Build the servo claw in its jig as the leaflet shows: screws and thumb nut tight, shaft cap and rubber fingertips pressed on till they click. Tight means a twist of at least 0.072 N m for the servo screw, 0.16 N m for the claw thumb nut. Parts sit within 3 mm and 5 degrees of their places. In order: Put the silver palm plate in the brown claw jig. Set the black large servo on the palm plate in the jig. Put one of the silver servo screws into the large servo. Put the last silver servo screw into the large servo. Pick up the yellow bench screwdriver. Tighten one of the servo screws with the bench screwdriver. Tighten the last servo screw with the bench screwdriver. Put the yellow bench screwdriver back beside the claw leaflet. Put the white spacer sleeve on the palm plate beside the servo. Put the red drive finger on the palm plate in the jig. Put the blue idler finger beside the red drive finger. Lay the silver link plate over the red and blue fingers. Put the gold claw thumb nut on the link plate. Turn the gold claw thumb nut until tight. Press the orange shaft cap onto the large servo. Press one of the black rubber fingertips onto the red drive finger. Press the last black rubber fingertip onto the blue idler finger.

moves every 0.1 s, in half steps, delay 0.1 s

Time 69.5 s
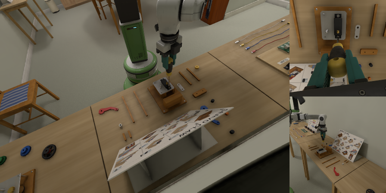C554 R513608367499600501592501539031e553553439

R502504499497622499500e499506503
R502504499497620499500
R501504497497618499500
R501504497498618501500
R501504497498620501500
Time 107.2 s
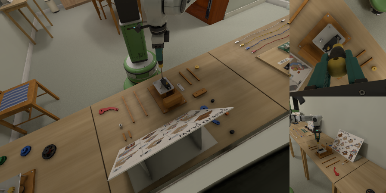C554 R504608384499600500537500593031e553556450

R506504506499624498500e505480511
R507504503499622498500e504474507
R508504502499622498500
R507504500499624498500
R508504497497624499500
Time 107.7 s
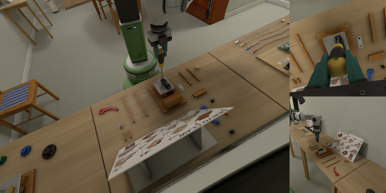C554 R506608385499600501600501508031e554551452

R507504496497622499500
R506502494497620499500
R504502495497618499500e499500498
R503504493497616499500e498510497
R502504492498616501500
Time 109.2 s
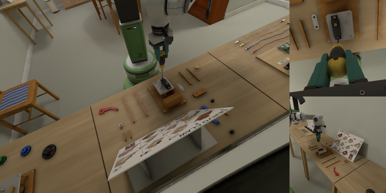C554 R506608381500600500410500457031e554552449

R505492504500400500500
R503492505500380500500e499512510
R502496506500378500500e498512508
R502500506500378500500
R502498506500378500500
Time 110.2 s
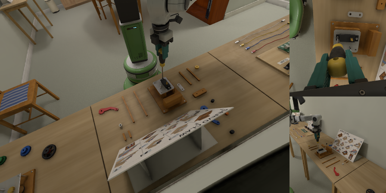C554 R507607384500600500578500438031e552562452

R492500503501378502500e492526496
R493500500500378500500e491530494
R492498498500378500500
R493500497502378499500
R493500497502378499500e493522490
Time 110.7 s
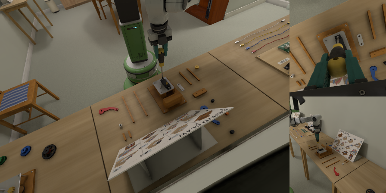C554 R505607384499600500590501543031e550570450

R495500496500382500500e501496494
R497498495500386500500e504490495
R498498494500386500500e506480494
R497498492500384500500e503490493
R500498493500384500500e507480496
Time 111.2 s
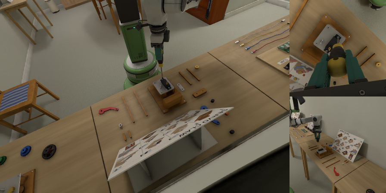C554 R504607383500600500505500600031e550568448

R501500494500384500500e503490498
R502502496500412500500e502494499
R501506497500458500500e502492499
R498506501500520500500e509468503
R499504506500578500500
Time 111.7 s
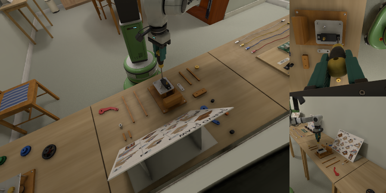C554 R504608382499600500440499580031e551564448

R498502508500612500500e509466506
R500504507499622498500
R500504507499624498500e506472506
R503502505500624500500
R506502506500624500500
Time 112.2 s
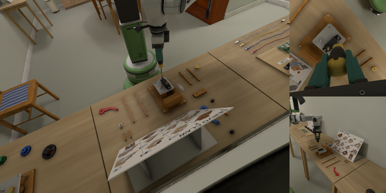C554 R504608384499600500537500593031e553556450

R506504506499622498500e505480511
R505504504497624499500e503476508
R506504501499624498500
R507504500499622498500
R506504498497620499500
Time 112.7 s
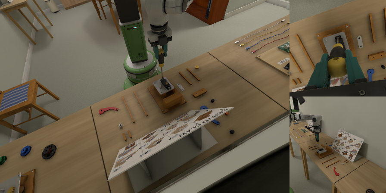C554 R506608385500600501600500508031e554551451

R508504497498620501500
R506504494498622501500
R504504495497622499500e498508501
R503504493497620499500
R502504492498618501500
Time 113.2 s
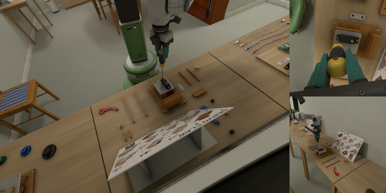C554 R507608384500600501552500415031e554549451

R500504493498618501500e498508494
R497504492498618501500
R497502492498620501500e498512494
R496502493498622501500e499510498
R495502496498624501500e498512497
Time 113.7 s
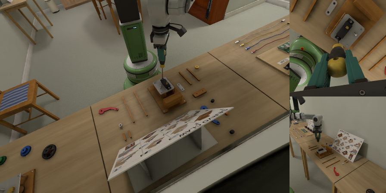C554 R507608382500600501450501414031e554550449

R495502496498606501500
R496502498498558501500
R497502499500518500500
hold
hold
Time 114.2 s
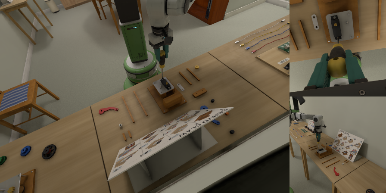C554 R506608381500600500409500458031e554550448

R504498502498450501500
R505492504500400500500
R505492504500378500500
R502496506500376500500
R503500508500376500500e497518509
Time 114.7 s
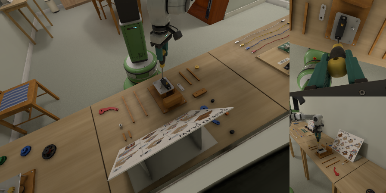C554 R507607382500600500457500410031e553555451

R500498507500378500500e496514505
R500498507502378499500
R497500507502378499500
R494500506500378500500
R494498506500378500500e495524503
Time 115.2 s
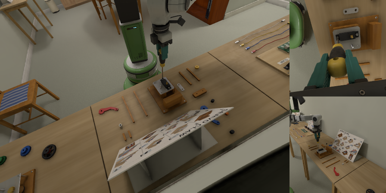C554 R507607384500600500563500422031e552561452

R493498504500378500500e496522501
R492500503501378502500e493526497
R493500500501376502500e491530494
R494498499502376499500
R493500497502378499500
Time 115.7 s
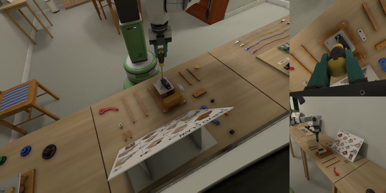C554 R505607385499600500597501523031e550568451

R492500496500378500500e493520490
R495498496500382500500e502496496
R495498496500386500500e503492493
R497500495500386500500e506482494
R498500494500384500500e503488493
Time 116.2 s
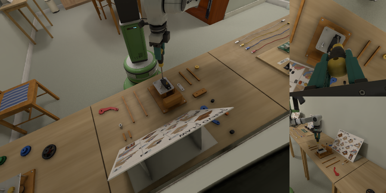C554 R504607383500600500526500597031e550568449

R501498494500384500500e505478497
R500498493500384500500e503492498
R501502494500414500500e501496497
R501508497500460500500e503494501
R501506502500520500500e509466503
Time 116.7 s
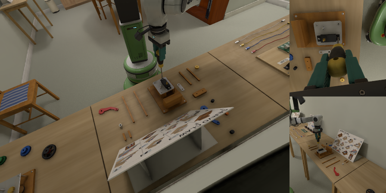C554 R504608382499600500440500580031e551566448

R499504506500578500500
R497502507500612500500e509466506
R498502508499622498500
R502502506500622500500
R504502507500622500500e506474508
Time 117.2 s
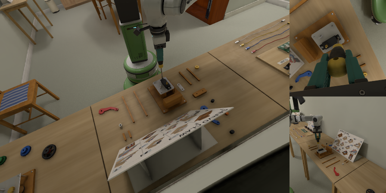C554 R504608383500600500515500599031e553558450

R504502507500624500500e506472508
R504504507497624499500e503474508
R505504504499624498500
R507504500499622498500
R507504500499620498500
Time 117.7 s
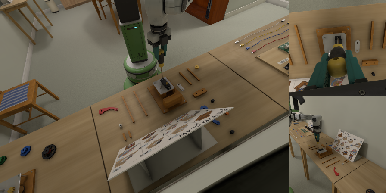C554 R505608385499600500596500529031e554551451

R508504497497620499500
R507504496497620499500
R507504496498620501500
R506504494497620499500e498510501
R503502493497620499500
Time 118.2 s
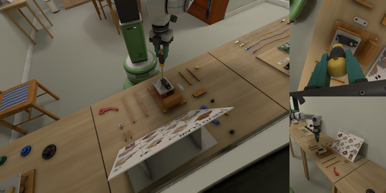C554 R507608384499600501570501428031e554549452

R502502492498618501500e498506494
R500502493498618501500
R497502492498618501500e501508497
R496502493498620501500e498512494
R496502493498622501500e499508496
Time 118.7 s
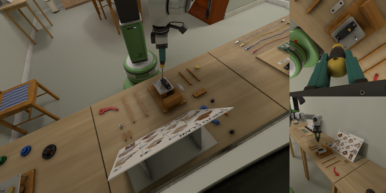C554 R507608382500600501470501405031e554550450

R494502494498624501500e497510492
R495502496498604501500e498510497
R496502498498558501500
hold
R499502498500502500500
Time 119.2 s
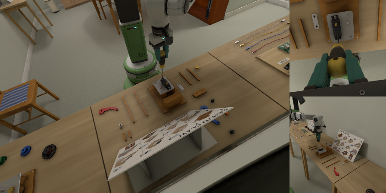C554 R506608381500600500410500457031e554551449

hold
hold
R502498503498450501500
R503492505500400500500
R503492505500378500500e499514510
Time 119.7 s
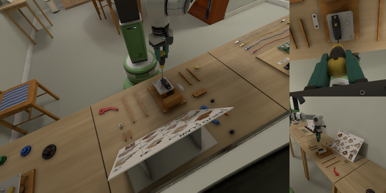C554 R507608382500600500422500437031e554553450

R503496505500378500500e498512508
R503498508500378500500
R500498507502378499500
R498500508502376499500e497518502
R497500507500376500500
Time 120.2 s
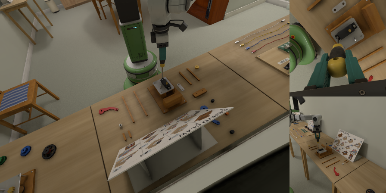C554 R507607383500600500522500403031e553557452

R497498507500378500500
R496498505500378500500
R493500504500378500500e493524497
R492500503503378501500e495524496
R491500501501378502500e492524491
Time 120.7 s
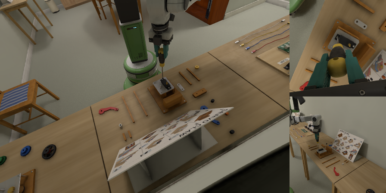C554 R506607385500600500598500478031e551564452

R492498498500376500500
R493498497500376500500
R495500496502378499500
R495500496502382499500e501498490
R494500494500386500500e506484494
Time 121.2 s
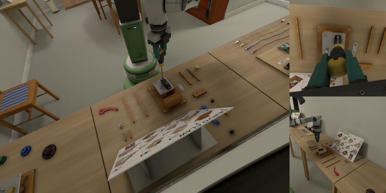C554 R504607384500600500562500578031e550570449

R498498494500386500500e509476499
R498498494500384500500e504488495
R501498494500384500500e505480497
R500500493500384500500e505486497
R501502494500414500500
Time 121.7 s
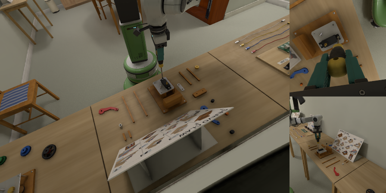C554 R504607382500600500463500593031e551565448

R501506497500460500500e502498503
R499506503500520500500e509466503
R499504506500578500500e513452506
R498502508500612500500
R500502507499622498500
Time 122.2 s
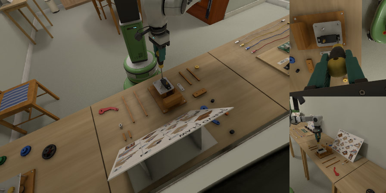C554 R504608383499600500471500596031e553559449

R500502507499624498500e506478508
R503502508499624498500
R504502507499624498500e504474507
R505502504499624498500e506476508
R507504503499624498500
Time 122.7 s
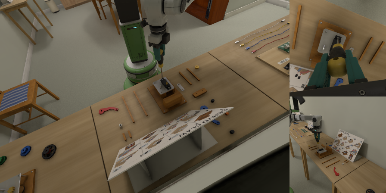C554 R504608385499600500573501568031e554553451

R507504500499622498500e503480505
R509504499500620500500
R508502497497620499500e499494503
R506504498497618499500e499498503
R505504497497616499500e499504503
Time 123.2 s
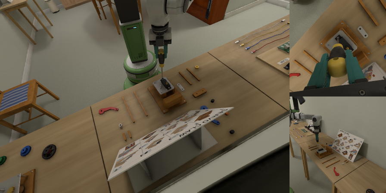C554 R506608385499600501594501465031e554549452

R506504494497616499500
R504502492498618501500
R502502492498618501500e498514497
R499502491497620499500
R497502492498622501500e498510494
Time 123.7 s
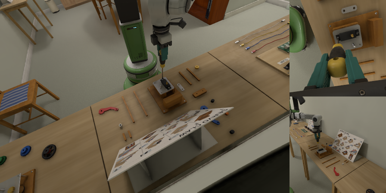C554 R508608383500600501514501401031e554550451

R497502492498622501500e499506496
R496502493498622501500e499510496
R494502494498624501500e499506496
R495502496498606501500
R496502498498560501500
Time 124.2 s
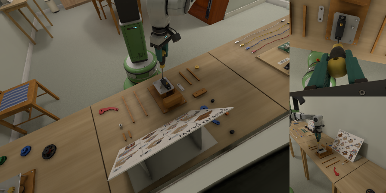C554 R507608381500600500418500443031e554550449

hold
hold
R500500500500484500500
R500500500500470500500
R500500500498476501500
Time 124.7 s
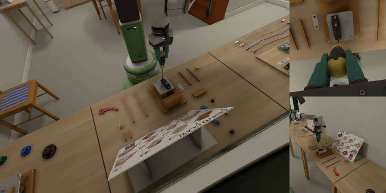C554 R507608381500600500413500450031e554551449

R500500500498490501500
hold
hold
R495468496e501502497
R488440489e498506479
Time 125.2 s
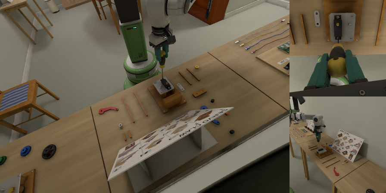C554 R507608381500600500417500444031e554551449

R465440468496502498500e495510441
R441456443492502496500e487516403
R427472429492504496500
R423484426492504496500
R422490425489504495500
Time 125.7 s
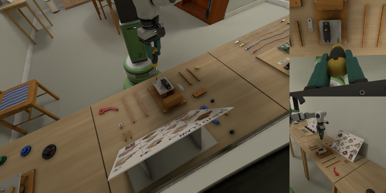C554 R494596369502600495416499446031e550552425

R420492423489504495500
R424492421489504495500
R427490419489504495500e447494401
R432490418489504495500e442492409
R434492414489502495500e442474416
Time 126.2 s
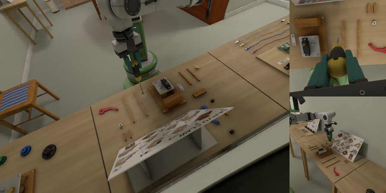C554 R475594350506599487414499448031e540550402

R439492411491502497500e443456425
R444492408491504497500e438464431
R449490404492504496500e433476434
R452492402491504494500e434482440
R456494400489504495500e433486446
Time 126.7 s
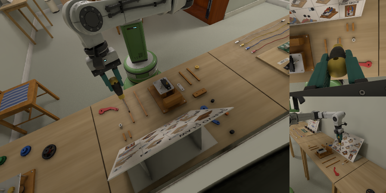C554 R458592324510597480413499451031e519542379

R459490398491502497500e431486450
R459490398492502496500e425490451
R459492398492504496500e420486455
R460496399489504495500
R464504402489502495500
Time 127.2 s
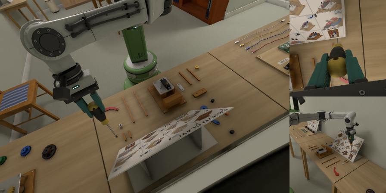C554 R446590297514595473411500454031e498539366

R467526414492502496500
R473550429493502497500
R480568448
R489578464496502498500
R496582479
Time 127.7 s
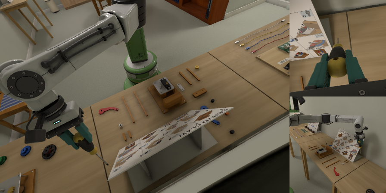C554 R437601278516593468411499455031e480546361

R500582488
R501574494
R501564497
R502544499
R500526500
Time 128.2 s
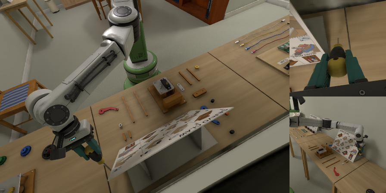C554 R437621276516593467410500456031e476555361

R500510500
hold
hold
hold
R492520517500500500507
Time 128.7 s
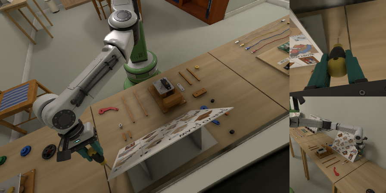C554 R437623276516593467410500456031e476556361

R481540537
R473548554503500501500
R470550563507500503500
R470554563507500503507e511530509
R470554560504500502500e508526509
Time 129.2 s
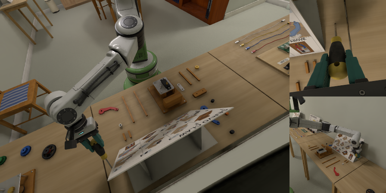C554 R430635289516594468410500456032e480563364

R470562556505500504500
R473564554507500503500
R476568547507500503500
R480570539507500503500
R485566529
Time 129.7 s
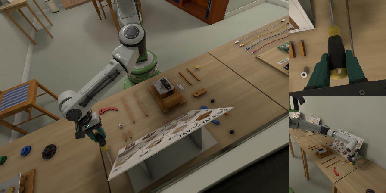C554 R424652302513595473411500455032e479573367

R490556518
R495538511501500502500
R499524506
R499510503
hold
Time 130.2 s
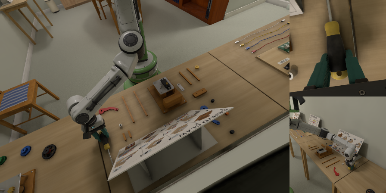C554 R423662305513596474411500455032e477578369

hold
hold
hold
hold
hold
R500498500500500500518
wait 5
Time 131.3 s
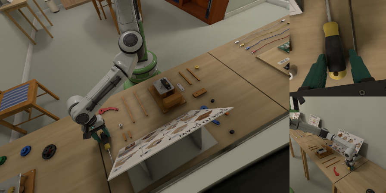C554 R422662305513596474411500455050e477578369

hold
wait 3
R500472500
R504444502500502500486e522468490
R518434517500514500500
R537444538500528500500
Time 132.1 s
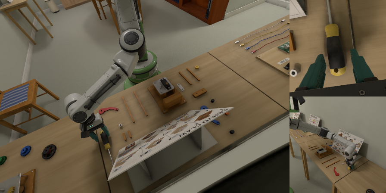C554 R423654305512596473410500457050e482573368

R554462553500540500500
R562480562498546501500
R564492568497548499500
R562498565496546498500e598484550
R546514541497536499500
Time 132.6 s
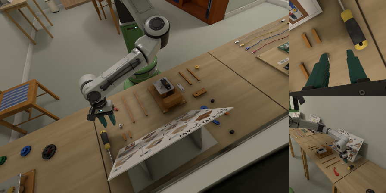C554 R438647320502595468400499493036e510570378

R528530517498522501500
R511530502500510500500
R503520498
hold
R500502500
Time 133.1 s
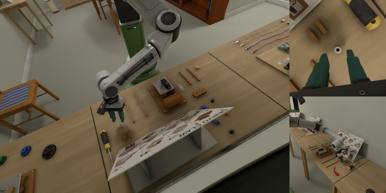C554 R443653323497594467400500508036e513572381

hold
hold
R500518493499502498500
R498538487
R498544487
R500536488
